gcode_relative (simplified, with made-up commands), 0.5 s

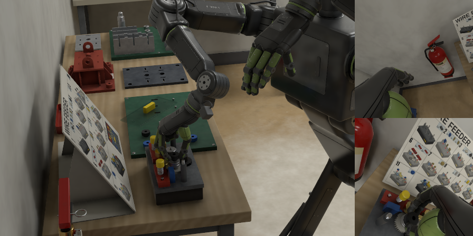R 467 -81 968, 0 0 -100, 83 -55 0, 18, tips 14 30 124, 23 62 125, 6 65 125, -10 43 56, -22 42 51. L 403 212 1278, 0 0 -100, -100 0 0, 96, tips 15 12 123, 21 -106 124, 4 -106 125, -13 -107 122, -28 -104 102. Base. Camera 1109 1028 1766, -45 -76 -47, -85 53 -4

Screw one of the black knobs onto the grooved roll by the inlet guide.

T1 G91 G1 X2.3 Y-2.3 Z0.3 A0.1 B0.3 C-61.0 S2.5
T1 M100 (thumb) 0.8 5.3 -1.1
T1 M100 (index) -0.1 -2.2 -1.2
T1 M100 (middle) 0.4 -1.2 -0.2
